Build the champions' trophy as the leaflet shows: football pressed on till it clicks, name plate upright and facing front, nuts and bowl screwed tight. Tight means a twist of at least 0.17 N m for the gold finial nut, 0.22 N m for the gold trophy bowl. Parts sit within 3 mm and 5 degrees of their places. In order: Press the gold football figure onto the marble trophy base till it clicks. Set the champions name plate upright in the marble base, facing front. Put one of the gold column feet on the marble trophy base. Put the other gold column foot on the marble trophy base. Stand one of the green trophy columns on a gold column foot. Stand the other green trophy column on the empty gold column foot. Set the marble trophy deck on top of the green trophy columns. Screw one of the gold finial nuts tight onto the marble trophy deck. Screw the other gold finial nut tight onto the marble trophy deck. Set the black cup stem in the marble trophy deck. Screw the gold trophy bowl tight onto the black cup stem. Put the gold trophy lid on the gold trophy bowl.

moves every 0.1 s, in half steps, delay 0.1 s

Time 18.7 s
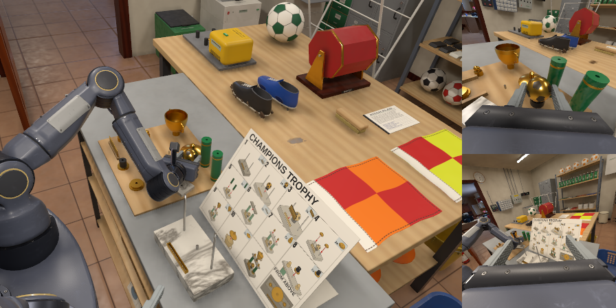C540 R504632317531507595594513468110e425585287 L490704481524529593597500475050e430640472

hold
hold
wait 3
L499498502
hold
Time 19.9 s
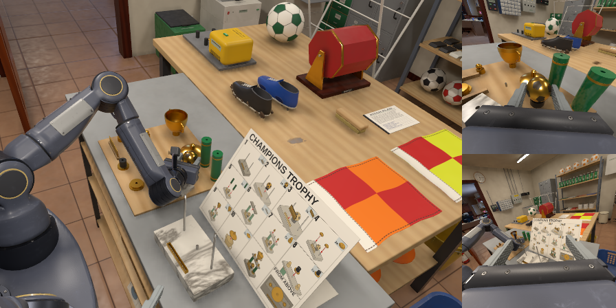C540 R504632317531507595594513468110e426585287 L490706481523528593597500476050e433643471

L498512499
hold
hold
hold
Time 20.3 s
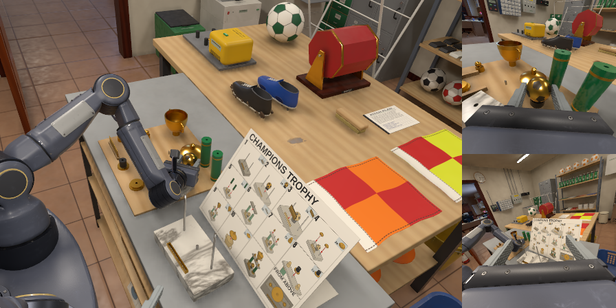C540 R504632317531507595594513468110e426585287 L490708481523527594597500477050e434645471

L498502501498500501512
hold
hold
hold
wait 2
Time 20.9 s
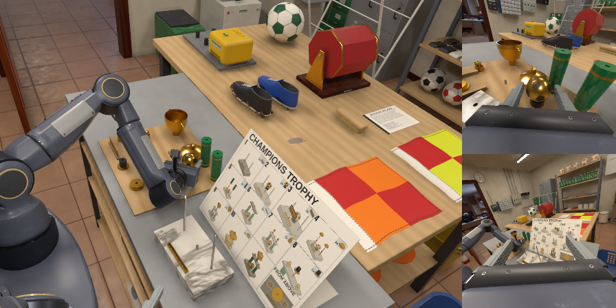C540 R504632317531507595594513468110e426585287 L490708481522528593597500477062e433645471

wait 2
L494484487
L493470473e507478488
L490460463498502501500e510448475
L490456463492508502508e499426471
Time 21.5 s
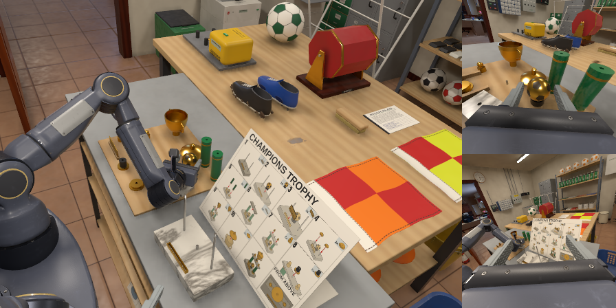C540 R504632317531507595594513468110e425585287 L489706479523528593597500476062e434643470

L492460477475526509500e443406496
L493472496457544518500
L493484512447556526500
L492492517446560531500
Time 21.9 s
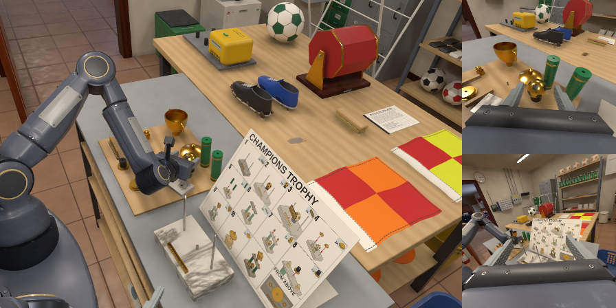C540 R504632317531507595594513468110e426585287 L488698474535544583592501460067e423625469

L493496514454556531500
L495494514464548528500
L500492508479528516500
hold
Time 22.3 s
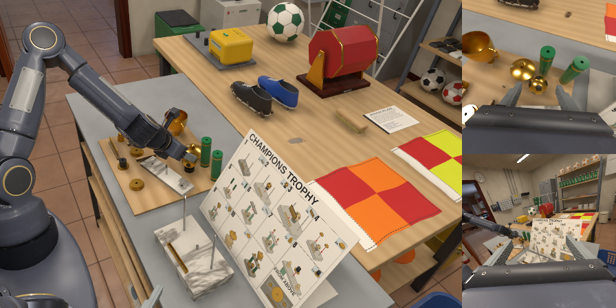C540 R504632317531507595594513468110e426585287 L487697477547575547570501428070e397611469

L499498498498502501500
hold
hold
L502518508
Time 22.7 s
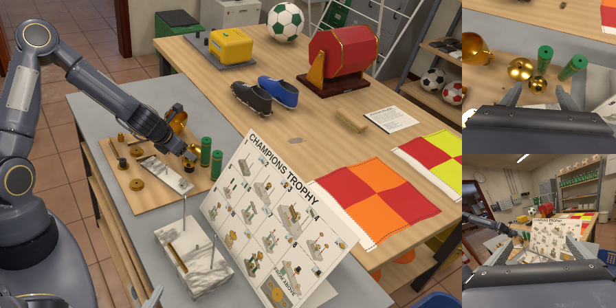C540 R504632317531507595594513468110e426585287 L487697477547578542566500425070e395609468

L508536514
L512548515
L514546515
L512542513
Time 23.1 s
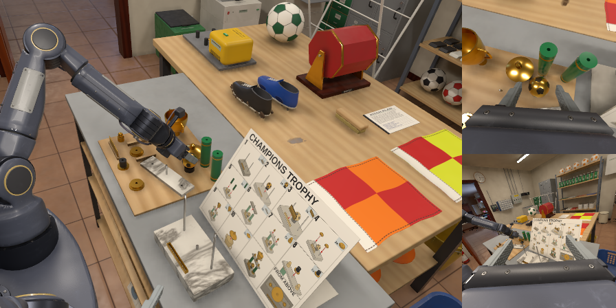C540 R504632317531507595594513468110e426585287 L489703480547578542566500425070e398614471

L509534512500500500460
L505520505500500500460e506526515
L502506499499500498460e500514508
L498500499
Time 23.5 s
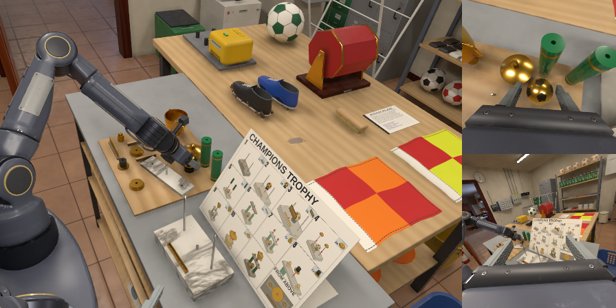C540 R504632317531507595594513468110e426585287 L491710482547578542566500425070e401621475

L496498501500500500460
L498500501500500500490
L498500501500500500490
L498500499500500500490
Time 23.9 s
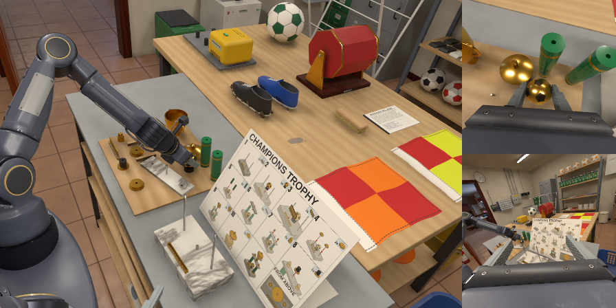C540 R504632317531507595594513468110e426585287 L491710482547578541566500425050e401621475

hold
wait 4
L498480499
L499460496
L508444477500502500500
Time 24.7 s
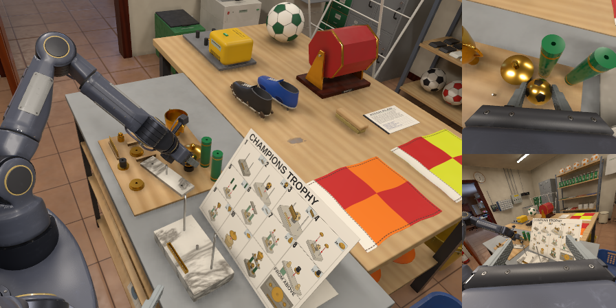C540 R504632317531507595594513468110e426585287 L491708482547578541566500425050e401620475

L519440456500504500500
L528434435502506499500
L534434425500506500500
L536436418500508500500e525478477
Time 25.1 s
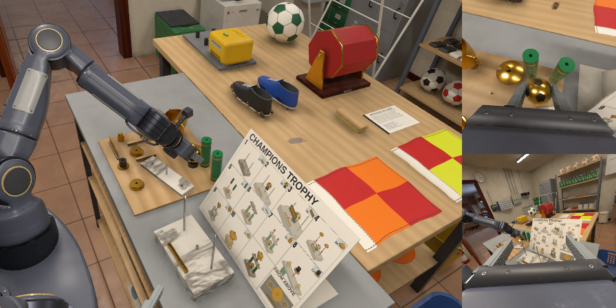C540 R504632317531507595594513468110e426585287 L495696472548578540564500423050e401613469

L538434416500508500500e527482476
L536436416500508500500e529484476
L536434418500508500500e531484475
L536434416500508500500
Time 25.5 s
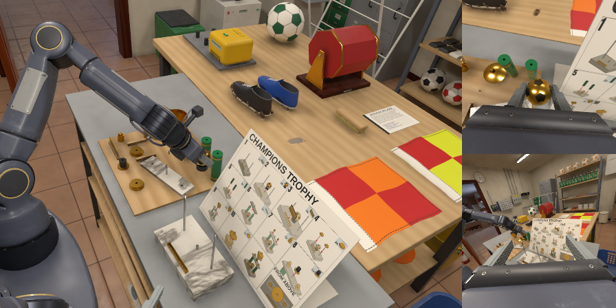C540 R504632317531507595594513468110e425585287 L503683455550578537560500420050e407608464

L534436418500508500500
L534436418499508498500
L534438417499508498500
L533446413500508500500
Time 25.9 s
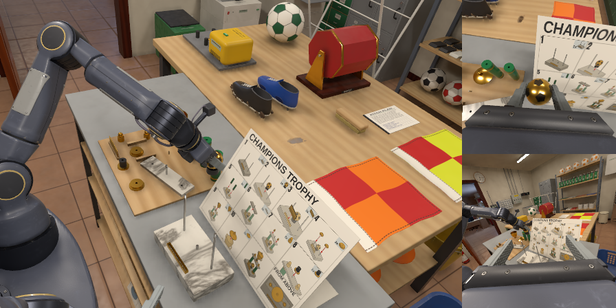C540 R504632317531507595594513468110e426585287 L511669438553578534555500416050e414605458

L527458406500510500500
L511488402499512498500e546504471
L495520404499512498500
L479554423500510500500
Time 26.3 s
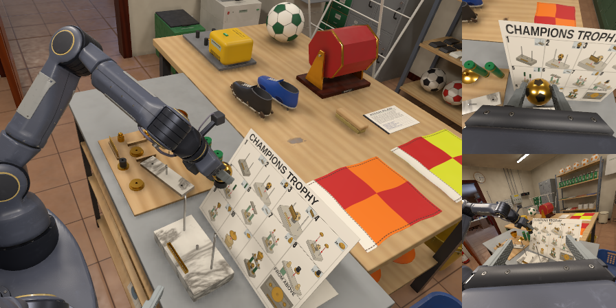C540 R504632317531507595594513468110e425585287 L516664418555578530548500413050e424604451

L467576436500510500500
L459588447500510500500
L459588453500508500500e534524495
L460588459500506500500e542530493
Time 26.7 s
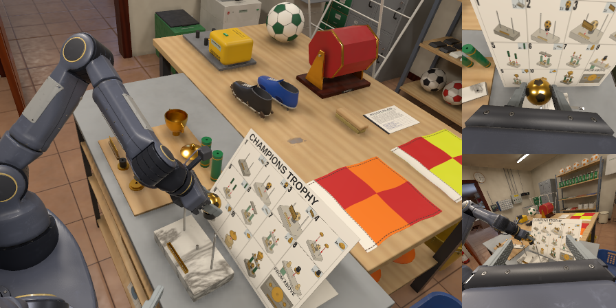C540 R504632317531507595594513468110e426585287 L509680405557578527542500409050e430606448

L464582466500506500500
L475566476
L487546489498502501500
L493524498
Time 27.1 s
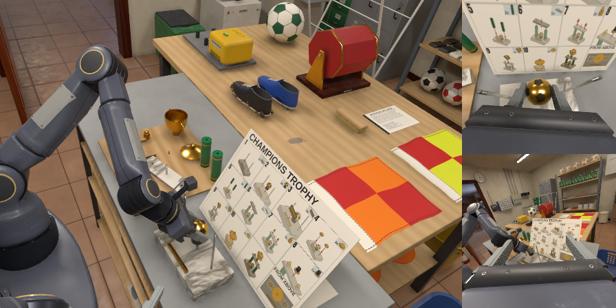C540 R504632317531507595594513468110e425585287 L504696398558578525539500408050e439612446

hold
hold
hold
hold
L502504499
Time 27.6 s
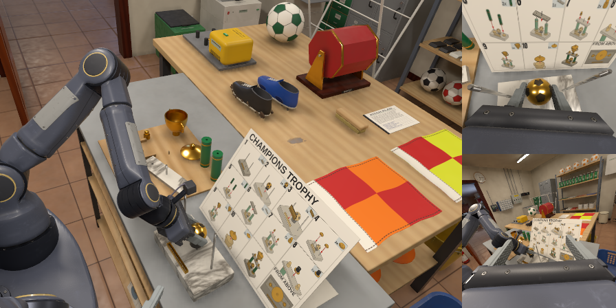C540 R504632317531507595594513468110e426585287 L503698398558578524539499408050e440614446

L503512497
L501516498
L498516501
L498514501
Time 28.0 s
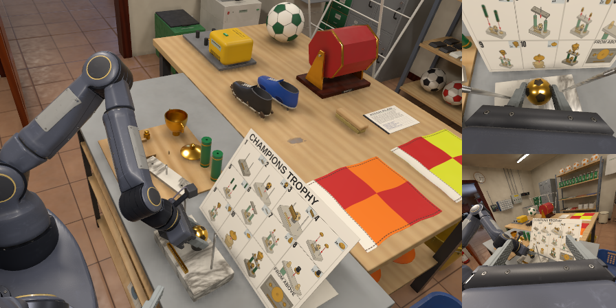C540 R504632317531507595594513468110e426585287 L504700398558578524539500408050e442615446

L498512501
hold
hold
hold
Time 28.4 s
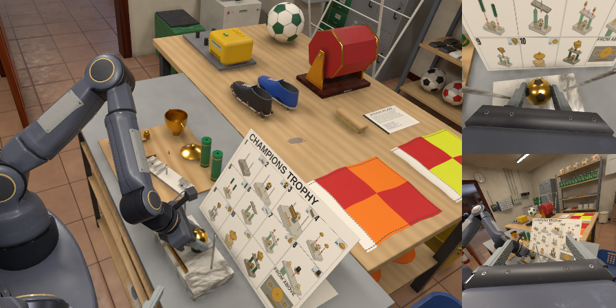C540 R504632317531507595594513468110e426585287 L504702398558578524539500408050e443617445

L496504501
L496510501
L498514501
L498514501
L498514501500500500500
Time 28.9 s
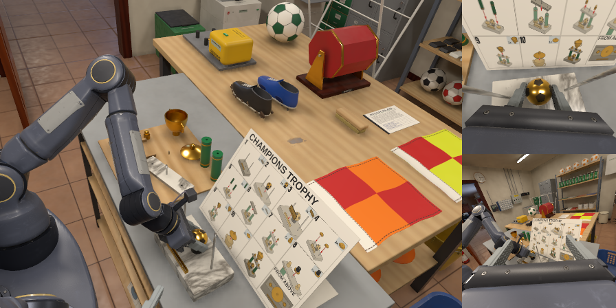C540 R504632317531507595594513468110e426585287 L504704398558578524539500408050e444618445

hold
hold
L496504501
L496496501
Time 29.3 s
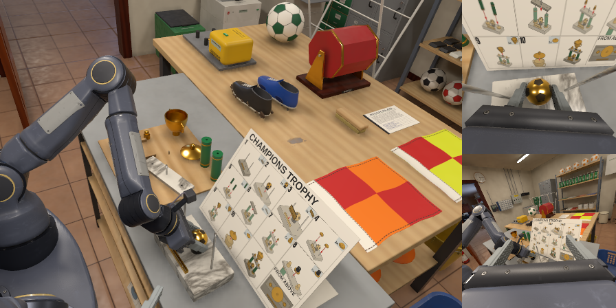C540 R504632317531507595594513468110e426585287 L504704398559577525539500408050e444618445

hold
hold
L498494501
hold
L498494501500500500514
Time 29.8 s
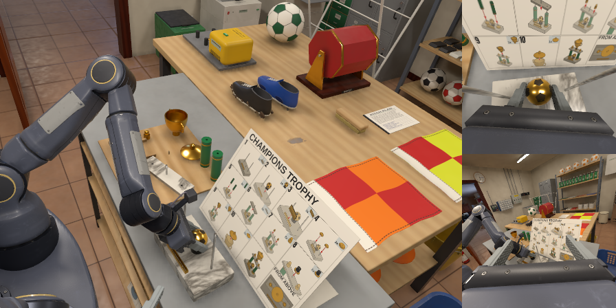C540 R504632317531507595594513468110e425585287 L504704398558578525539500408050e444617445

L498496501
L498498501
hold
hold
hold
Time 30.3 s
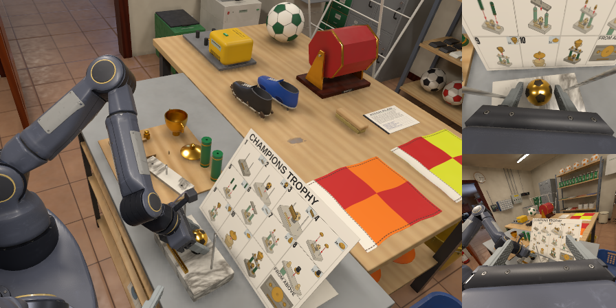C540 R504632317531507595594513468110e425585287 L504704398558578525539500408064e444617445

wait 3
L489480497
L482460494
L475444490e470468504
L466444490500500500540
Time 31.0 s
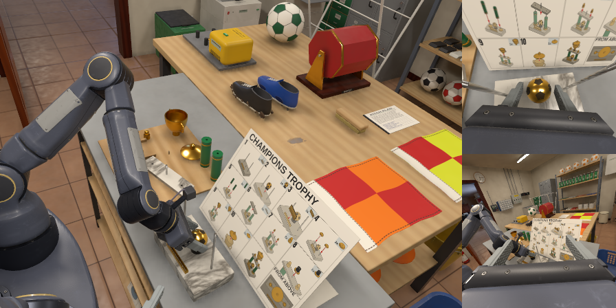C540 R504632317531507595594513468110e426585287 L503700397558578525539500408064e442614445

L447454494500498500540
L430470502500498500540
L427490536500498500535
L430502572498498501500e417476545
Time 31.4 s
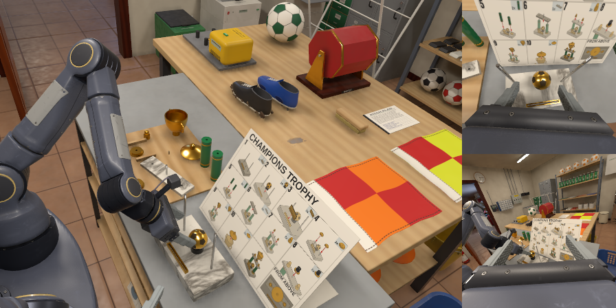C540 R504632317531507595594513468110e426585287 L493691396558578525540500408088e434607445

L441508596498496501500e403480555
L449508605501496502500e393482547
L455508605501496502500e386480532
L455508609e378476518
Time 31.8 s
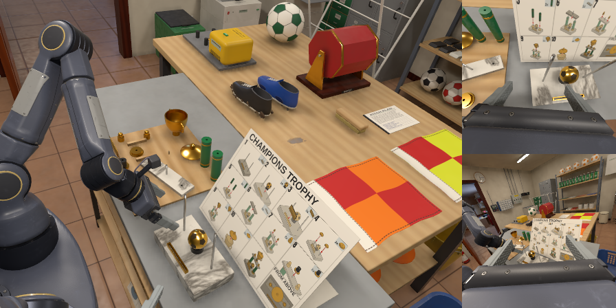C540 R504632317531507595594513468110e426585287 L480692414557578526542499409108e415602455

L454508607500496500500e385474502
L452508606501496502500e390472484
L449508603501496502500e401468468
L444506600e415468454
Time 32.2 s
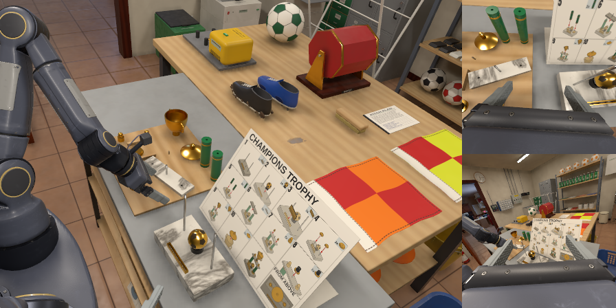C540 R504632317531507595594513468110e426585287 L471694436556579527544500410108e390597456

L439508597500496500500e430468446
L433508597e443472443
L429506591500496500500e459476447
L426506588501496502500e469480454
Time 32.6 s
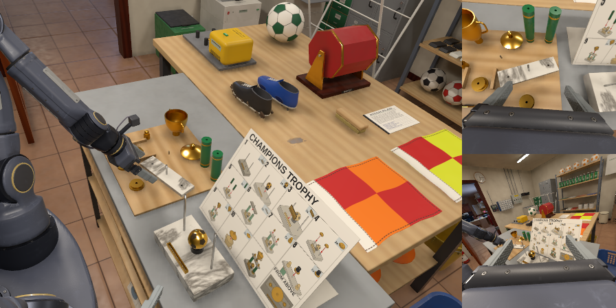C540 R504632317531507595594513468110e426585287 L459695457555579528545500411108e375591445

L430506572501496502500e477488467
L435506561e478496481
L436506556498496501500e471502491
L435508559e464508497
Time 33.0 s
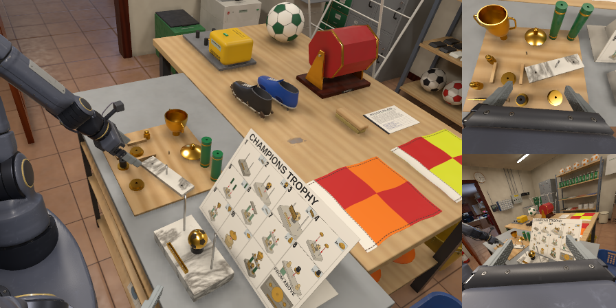C540 R504632317531507595594513468110e426585287 L445697473554579529547500412108e369588438

L433506561
L428506563501498502500
L424506564501496502500
L431506560
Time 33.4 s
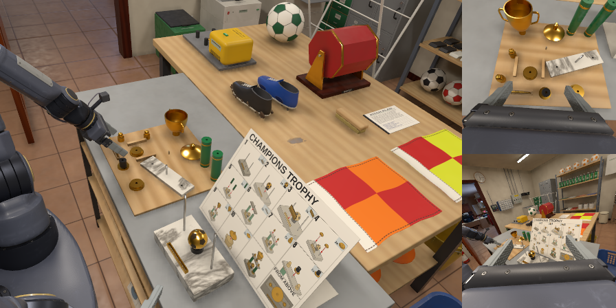C540 R504632317531507595594513468110e425585287 L431698485553580529549499413108e362590438

L450506544
L470504527500498500500
hold
hold
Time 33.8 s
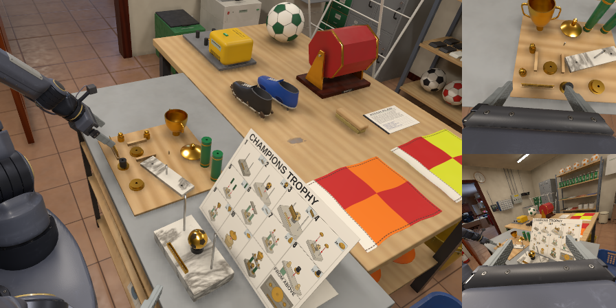C540 R504632317531507595594512468110e426585287 L420699495553580530550499413108e358592439

hold
hold
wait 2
L501498498
hold
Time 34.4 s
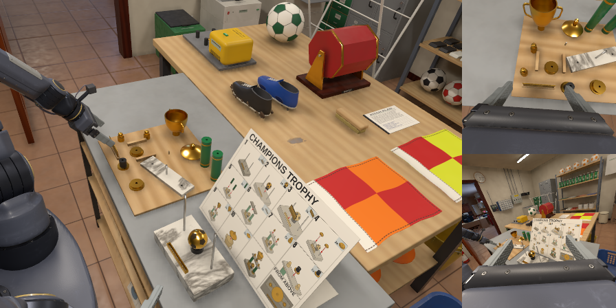C540 R504632317531507595594513468110e425585287 L420699495552580530550499414108e358592439

hold
L501502502
L505518505
L512534507
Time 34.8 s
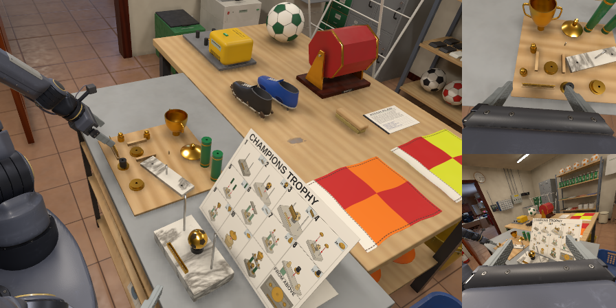C540 R504632317531507595594513468110e425585287 L420699495552580530550500414108e358592439

L517546508
L517548508
L514544507
L514536505501500502460
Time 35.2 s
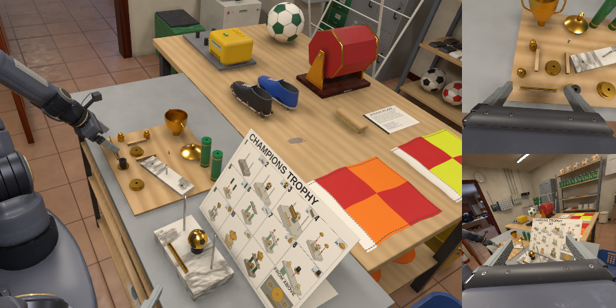C540 R504632317531507595594513468110e426585287 L423708497553580530550499414108e355599449

L507522504501498502460
L502508501500498500460
hold
L499498498502500499460
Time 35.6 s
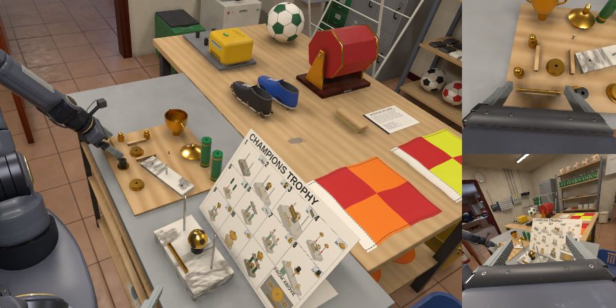C540 R504632317531507595594513468110e425585287 L425713498552580530551500414103e355604455

L500498500502500499460
L500498500500500500490
L500498500500500500490
L499498498500500500490
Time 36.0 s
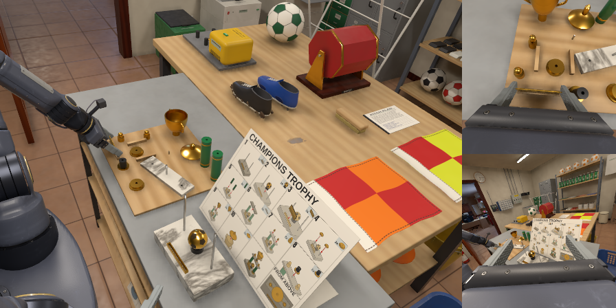C540 R504632317531507595594513468110e425585287 L425713498552580531551500414089e354604455

hold
hold
L500500500
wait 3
L499480498
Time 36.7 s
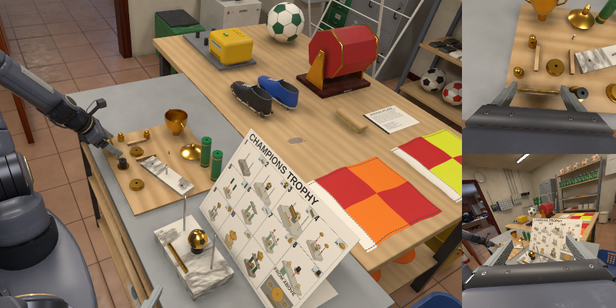C540 R504632317531507595594513468110e425585287 L425713498552580531551500414089e354604455

L504460493
L521452472
L542458447
L557464427500500500500
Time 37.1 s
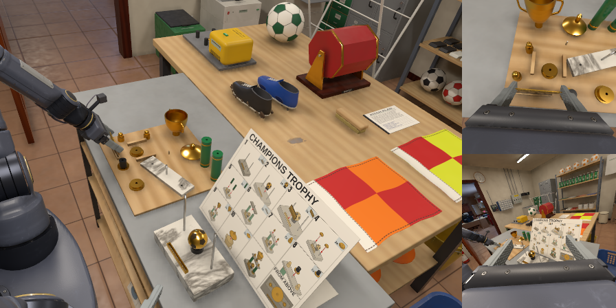C540 R504632317531507595594513468110e425585287 L428706494552580531551500414089e358598449

L565466418500498500500
L568466414
L568468414
L568468414499498498500
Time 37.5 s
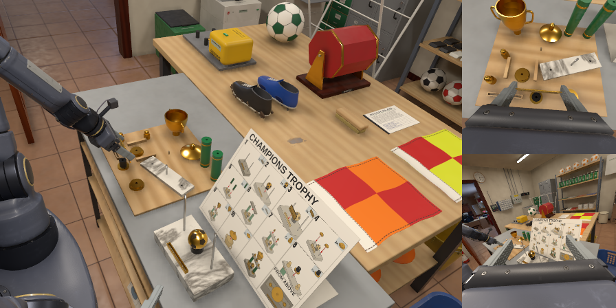C540 R504632317531507595594513468110e425585287 L441699477551580532552500415089e367590441

L568468414
L566470412
L563476409498500501500
L560484405
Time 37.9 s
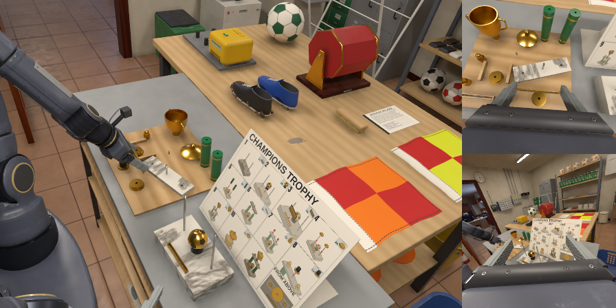C540 R504632317531507595594513468110e425585287 L455693459551580532553500415089e374587437

L557490404500498500500
L553494403
L552500399499498498500
L548506400
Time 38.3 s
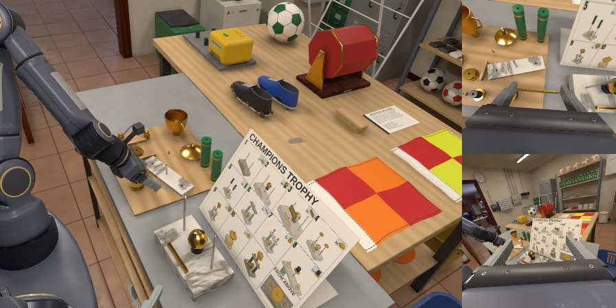C540 R504632317531507595594513468110e425585287 L467691439551580533554500416089e385591448

L545512397e638546528
L541516396500498500500e646546503
L539520397e643542477
L537520397e633538454
